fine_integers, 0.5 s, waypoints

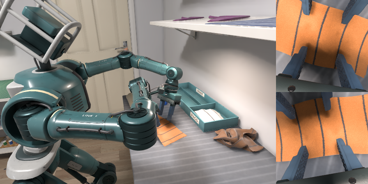R 438 -17 51, 31 16 -94, 44 -90 -1, 53. L 503 24 49, -27 -14 -95, -44 90 -1, 53. Base. Camera 303 -709 498, 10 92 -39, 99 -13 -7
43768,-1735,5119,-29298,-6765,-5190,5282,50312,2402,4851,6426,-27605,1142,5326,0,0,0

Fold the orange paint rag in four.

43778,-1468,1527,-29364,-6335,-5170,5282,50459,2196,1290,6097,-27667,1043,5326,-6,-1,0
